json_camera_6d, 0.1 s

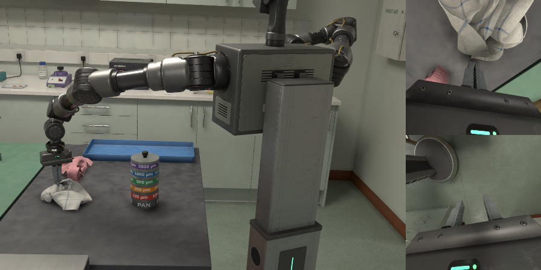R 364 -119 1914, -4 95 30, -13 -31 94, 44. L -570 176 1672, -5 95 31, -85 12 -51, 3. Base. Camera 743, 5 -95 -30
{"right": {"position": [0.364, -0.119, 1.914], "rotation": [-0.991, -0.001, -0.136, -0.129, -0.307, 0.943], "gripper": 0.044}, "left": {"position": [-0.570, 0.176, 1.672], "rotation": [0.524, 0.283, -0.803, -0.851, 0.124, -0.511], "gripper": 0.003}, "base": [0.000, 0.000, 0.000]}

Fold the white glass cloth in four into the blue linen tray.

{"right": {"position": [0.365, -0.118, 1.914], "rotation": [-0.991, -0.003, -0.137, -0.129, -0.308, 0.943], "gripper": 0.044}, "left": {"position": [-0.561, 0.127, 1.658], "rotation": [0.535, 0.281, -0.797, -0.844, 0.128, -0.521], "gripper": 0.001}, "base": [0.000, 0.000, 0.000]}
